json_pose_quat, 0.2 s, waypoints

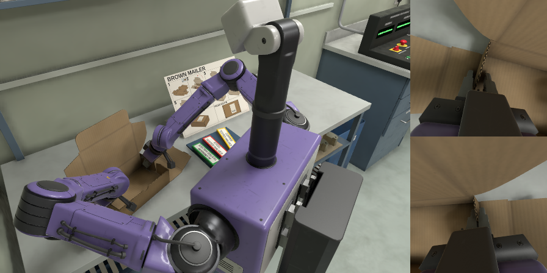R 577 -127 36, 51 3 -86, 5 -100 -1, 7. L 565 116 20, 50 0 -87, 1 -100 0, 27. Base. Camera -123 469 856, 45 -65 -61, -83 -56 -1
{"right": {"position": [0.577, -0.127, 0.036], "rotation": [0.011, -0.963, -0.022, -0.267], "gripper": 0.007}, "left": {"position": [0.565, 0.116, 0.020], "rotation": [0.000, -0.967, -0.005, -0.256], "gripper": 0.027}, "base": [0.000, 0.000, 0.000]}

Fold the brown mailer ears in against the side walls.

{"right": {"position": [0.579, -0.126, 0.035], "rotation": [0.013, -0.963, -0.024, -0.267], "gripper": 0.000}, "left": {"position": [0.567, 0.117, 0.016], "rotation": [-0.001, -0.965, -0.005, -0.261], "gripper": 0.000}}
